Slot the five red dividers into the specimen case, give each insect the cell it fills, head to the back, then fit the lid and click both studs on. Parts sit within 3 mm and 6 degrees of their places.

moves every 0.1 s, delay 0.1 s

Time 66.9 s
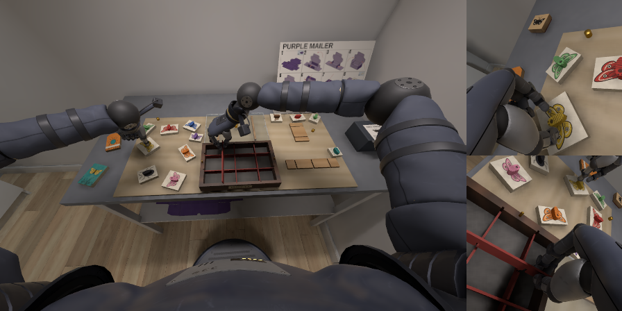C554 R489614345509600503400509499000t515539624i523552626m507553625r490542556l478542551e582549321 L410617352501600500575499434014t515474624i515434626m506456574r490460566l479461560e374552277

R499502499498497500500
R497502499498497500500
R496501499498497500500
R497501499499497500500
R499502500499499503500
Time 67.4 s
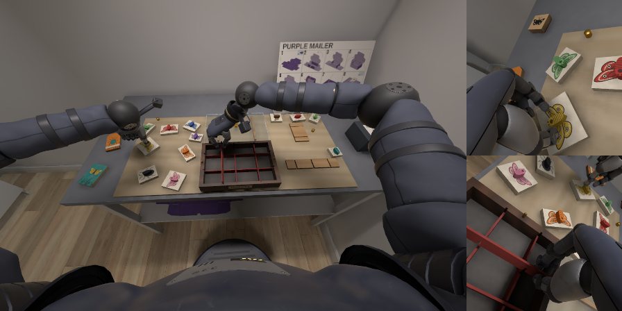C554 R488615345509600499401509493000t515539624i523552626m507552625r490542556l478542551e580552321 L410617352501600500575499434014t515474624i515434626m506456574r490460566l479461560e374552277

R503503501499501507500
R505504501499502509500
R505504501499502510500
R504505501500501509500
R503506501500500505500e508506496
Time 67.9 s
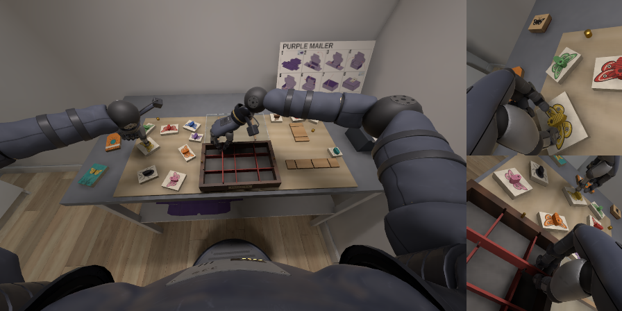C554 R489617345495600497400495495000t515539624i523552626m507553625r490542556l478542551e586558319 L410617352501600500575499434014t515474624i515434626m506456574r490460566l479461560e374552277

R502506501 L501500500
R501506501
R501507500
R501506500
R501506500
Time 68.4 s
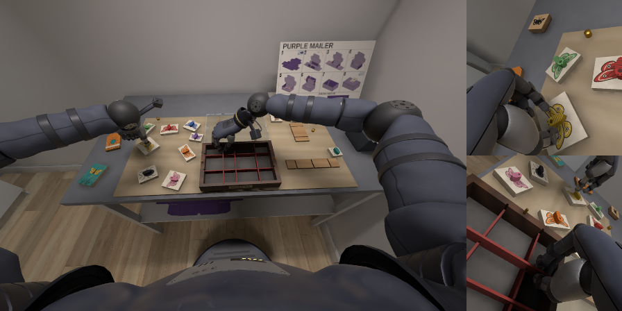C554 R489620345492600497401492494000t515540624i523552626m507553625r490542556l478542551e588560318 L410617352501600500575499434014t515474624i515434626m506456574r490460566l479461560e374552278

R501506500
R501506500
hold
hold
hold
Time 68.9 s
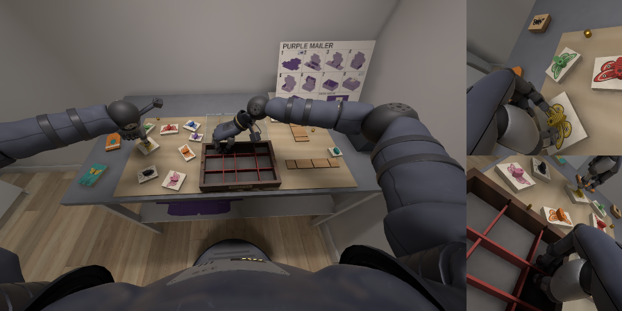C554 R489623345492600498401492494000t515540624i523552626m507553625r490542556l478542551e587562318 L410617352501600500575499434014t515474624i515434626m506456574r490460566l479461560e374552278

Rt501508498i500495499m499497499 L500508501t500495500i500505500
R500499500t501500500i500499500m500499500 L500515500500500501500
Rt500498500i499501500m500501500 L500512500i500506500
R500499500t500497499i500505500m500502499 Lt500496500i500506500
R501498500t500497499i500506500m500504499 Li500506500
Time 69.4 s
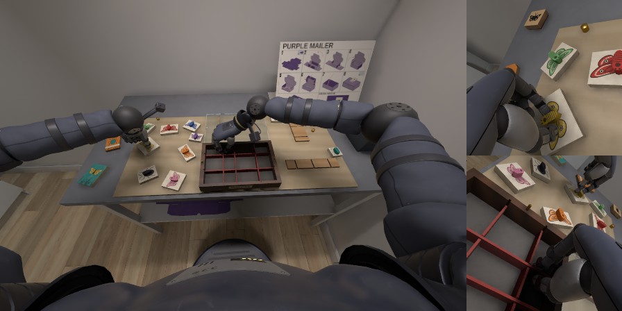C554 R489622345492600497400492494001t515537624i523553626m507554625r490542556l478542551e587562318 L410621352500600500575500434006t515469624i516439626m506456574r490460566l479461560e375554278

R501497500t500493500i501511500m500508500r500499502l500499501 Lt500496500i501506500
R500496500t500495501i501512498r500498506l501497503 Lt500501500i500502499
R500493500i500507498r500499505l500499504 Lt500496499i501506498l500500499
R500486500i500502499l500499503 Lt501491497i502509496m500500497r500500497l500500497
R501480501500501500500r500500502l500501504 Lt501488496i502511496
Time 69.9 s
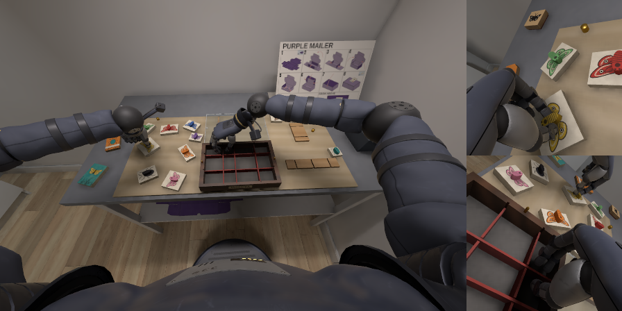C554 R489620345492600497400492494017t515531624i523564625m507562625r490540561l478540554e587561318 L410621352500600500575500434003t515468624i516444626m506456574r490460566l479461559e375554278

R509476507502507500500r500500502 L500496499m500500497r500500497l501500497
R518477515504514499500r500500502e519475493 L500492499m500500497r500500497l501499498
R530483524507523498500r500500502l501500501e524472489 L501483500m500500497r500500497l501499498e498491498
R539491531508530497500r500500502 L504476500501502500500m500500497r500500497l500500498
R543496535508533496500r500500502l500499501 L518477496500512500500
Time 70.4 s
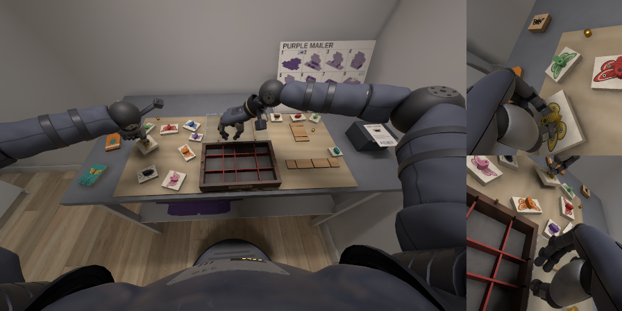C554 R499609354495600507402493521017t515531624i523563625m507562625r490540564l478540558e595551315 L410616352500600500575500434001t515466624i516444625m506456569r490460561l479460555e375552278

R542499536508534494500 L533482492500523500500t502490497m500500497r500499497l500500498
R541500536508534493500r500500501l500499501 L547486490500532500500
R542501537507535492500 L556491489500537500500m500500497l500499498e504494505
R542503538506535491500l501500501 L560494488500540500500m500500497r499499499e506494508
R542504539505534491500 L561495487500541500500e506496509
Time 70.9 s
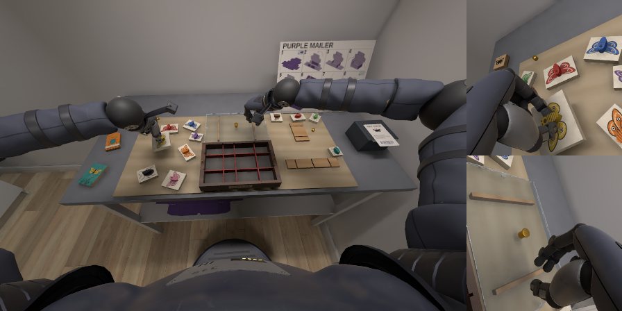C554 R523608375515597518434496575017t515531624i523563625m507562625r490540566l478539559e602544311 L433607348499600500531501405001t515466624i516444625m506456565r491459557l479459552e375548278

R541506539503534490500 L561496487499541499500e509497513
R540508537502533489500 L560497487499541499500m500499499r500499499l500499499e512497516
R535509533501529490500 L561498488500541499500e516497520
R529511528500525492500 L561499488500541499500e520497523
R521511519500517494500 L561500487500541499500e527497527
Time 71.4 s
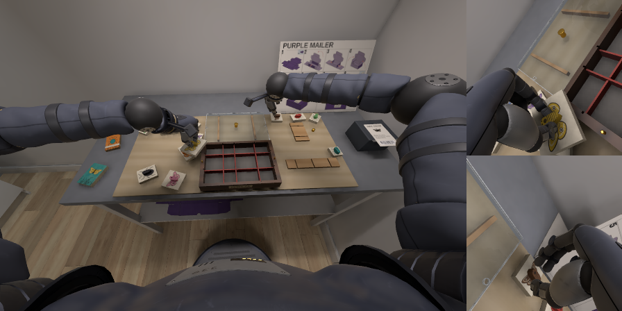C554 R544612394539592506486499599017t515531624i523563625m507562625r490540566l479539560e592546317 L467606341499600500456500410002t515466624i516444625m506455563r490458556l478458551e381546286

R512510510500510496500 L561503487500541499500
R505506504500505498500 L561505487500541499500
R501503501 L560507488499540499500
L553507490499535499500
L544508491500529499500
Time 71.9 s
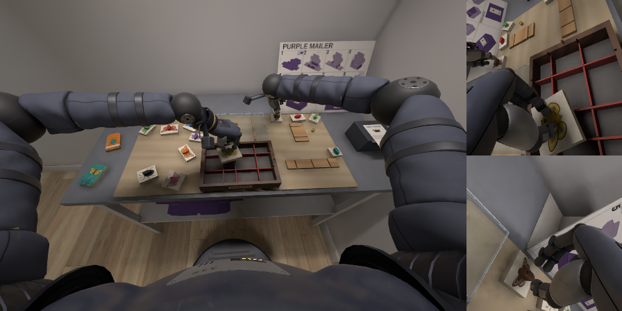C554 R549616398543590500500500600017t515531624i523563625m507562625r490540566l479539560e585548320 L499609335499600500406499466002t515466624i516444625m506455562r490458556l478458551e399547302

L530508494500521499500
L518508496500513499500
L508505498
hold
hold
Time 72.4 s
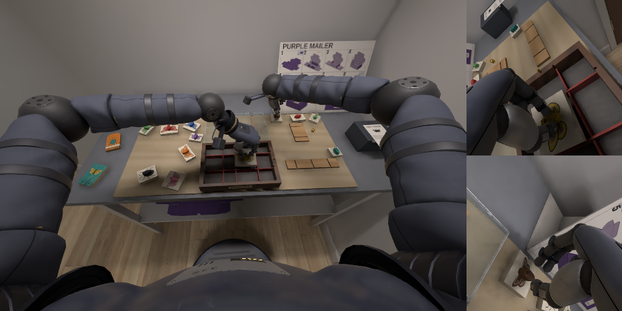C554 R549616398544590501500500600017t515531624i523563625m507562625r490540566l479539560e585548320 L511612332500600500400500493002t515466624i516444625m506455562r490458556l478458551e412553309

L500500499500500500500
R501500500t500495501i500506502m499497498 L501500500
Rt499483502i498520503m498486486
R500500500t500468501i497531501m499480467 L500500500
Rt500465498i493533497m501486458
Rt501474496i495522495m501497468
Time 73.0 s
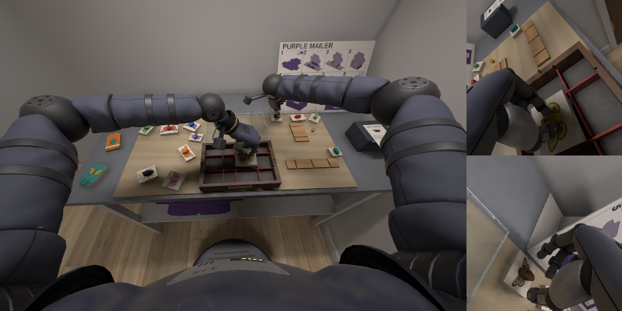C554 R549616398543590500500500600036t514514627i522583628m505547607r490540566l479539560e585549320 L511612332500600500400500493002t515466624i516444625m506455562r490458556l478458551e412553309

Ri495510497
Rm500501495
hold
Ri500502499
Rt500510502i500496501
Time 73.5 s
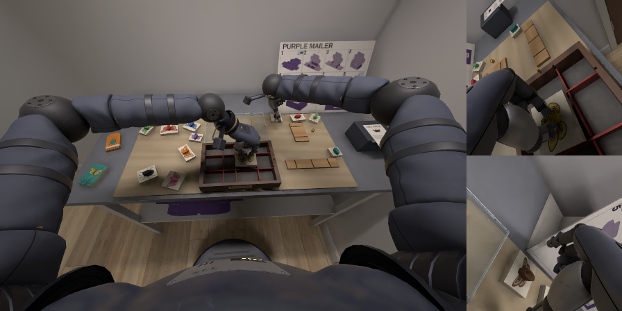C554 R549616398543590500500500600071t515488623i515604624m506544575r490540566l479539560e585549320 L511612332500600500400500493002t515466624i516444625m506455562r490458556l478458551e412553309

Rt500518502i500488501 L500500499500498498500e497495499
Rt500516501i500489500 L501500498500496497500e495497498
Rt500512500i500492499 L501501499
Rt500512500i500491500 L500504500
Rt500514500i500488500 L500506500
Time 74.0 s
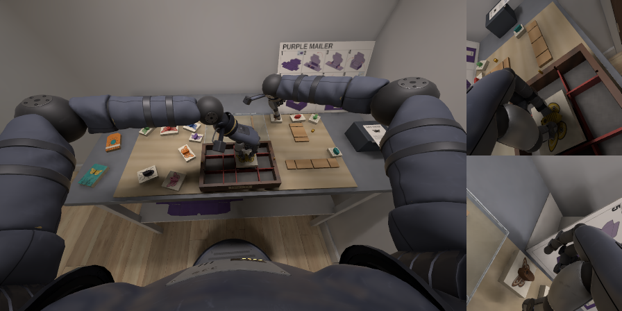C554 R549616398543590501500500600045t515506624i515590625m506543575r490540566l479539560e585549320 L511613332503600500401503489002t515466624i516444625m506455562r490458556l478458551e411553309

Rt500513500i500489500 L500506500
Rt500510500i500489500 L500506500
Rt500504500i500491500 L500505500
Rt500502499i500494499m500500499r500500499l500500499 L500505500501500500500
Rt500501500i500496500r501500500l500499500 L500506500
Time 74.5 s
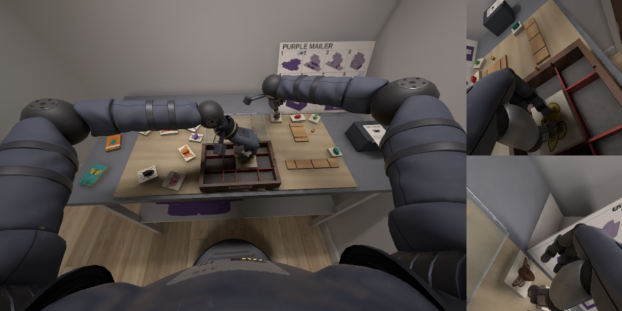C554 R549616398544590500500500600020t515523625i515573626m506543575r490540566l479539560e585549320 L511616332503600500401503489002t515466624i516444625m506455562r490458556l478458551e411555309

Rt500501500i500497500r501500500l500499500 L500506500
Rt500505499i500494499m500500499r500500499l500500499 L500505500t502489497r500499500
Rt500501500i500498500m500500501r499500500l500501500 L500505500
Rt500504499i500495499m500501500r499500500l500501500 L500505500
Rt500499500i500501500m500500501r500500501 L500503500
